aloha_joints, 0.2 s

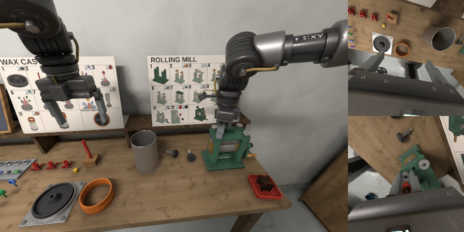R joints 134 25 -121 103 -71 36 97, 508 -218 187, 0 0 -100, 92 -39 0, 21. L joints 148 22 -126 97 -76 51 154, 486 227 293, 0 0 -100, 0 -100 0, 110. Torso joints 599. Base. Camera 140 -8 498, 85 -8 -52, -10 -100 0
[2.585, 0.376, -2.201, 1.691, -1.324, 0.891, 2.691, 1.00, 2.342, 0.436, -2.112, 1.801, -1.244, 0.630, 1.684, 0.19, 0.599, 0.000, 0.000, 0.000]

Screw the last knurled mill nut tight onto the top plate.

[2.585, 0.374, -2.201, 1.689, -1.324, 0.891, 2.691, 1.00, 2.329, 0.443, -2.097, 1.801, -1.258, 0.619, 2.264, 0.11, 0.599, 0.000, 0.000, 0.000]
